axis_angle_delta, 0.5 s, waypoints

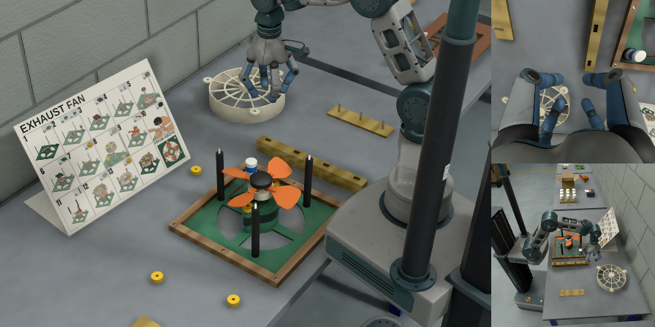R 572 -49 953, -1 0 -100, 47 88 0, 53, tips 0 -36 157, 36 0 157, 0 36 158, -36 0 157. Base. Camera -609 1089 2024, 58 -52 -63, -67 -74 0

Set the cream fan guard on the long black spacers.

position: 15.7 -7.1 -5.7; rotation: -0.10 -0.22 0.97 3.1; thumb: 0.0 0.0 0.0; index: 0.0 0.0 0.0; middle: 0.0 0.0 0.0; ring: 0.0 0.0 0.0
base: 0.0 0.0 0.0
